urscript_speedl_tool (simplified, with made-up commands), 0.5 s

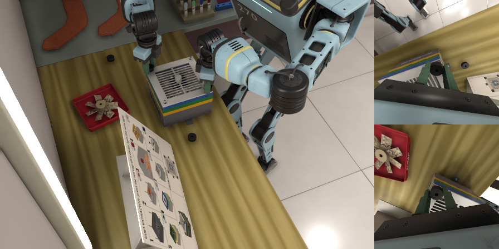R -133 1100 1056, 0 100 0, 49 0 87, 30. L 77 1101 965, -1 100 0, -21 0 -98, 30. Base. Camera 1240, 0 81 59, 100 0 0

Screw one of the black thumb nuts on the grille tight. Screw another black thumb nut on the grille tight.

right: speedl(in_tool([0.000, 0.000, 0.000, 0.01, 0.01, -1.70]), a=5)
right: rq_move(150)
left: speedl(in_tool([0.000, -0.001, 0.001, 0.01, 0.01, -1.69]), a=5)
left: rq_move(162)
set_base([0.000, 0.000, 0.000])
